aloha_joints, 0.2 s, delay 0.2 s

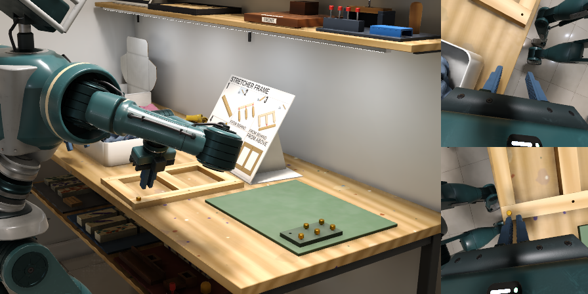R joints 64 58 -83 139 -110 65 -1, 297 -103 872, 6 41 -91, 99 -16 -1, 9. L joints 11 88 -24 125 -77 67 -60, 322 293 889, 0 -42 -91, -100 -1 0, 50. Torso joints 369. Base. Camera -669 -1429 1445, 66 70 -28, 73 -68 1
[0.192, 1.541, -0.417, 2.180, -1.350, 1.161, -1.041, 0.45, 1.117, 1.015, -1.453, 2.426, -1.919, 1.140, -0.012, 0.08, 0.369, 0.000, 0.000, 0.000]

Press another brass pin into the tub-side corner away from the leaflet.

[0.192, 1.541, -0.417, 2.181, -1.349, 1.162, -1.041, 0.45, 1.106, 1.249, -1.444, 2.459, -1.961, 1.059, 0.125, 0.09, 0.369, 0.000, 0.000, 0.000]
